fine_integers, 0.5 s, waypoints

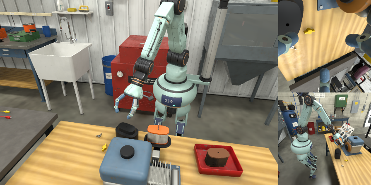R 500 -175 215, 53 -21 -82, 76 -32 57, 77, tips 0 -52 146, 39 22 147, -38 22 147. Base. Camera 1132 89 740, -82 -26 -51, -30 95 1
49953,-17538,21453,21683,14435,4703,7742,0,-5232,14637,3852,2174,14673,-3783,2163,14662,0,0,0

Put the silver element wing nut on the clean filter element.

50606,-27467,14070,19756,21359,265,3616,0,-3076,14643,1898,1108,14681,-1890,1099,14670,9,-5,-1
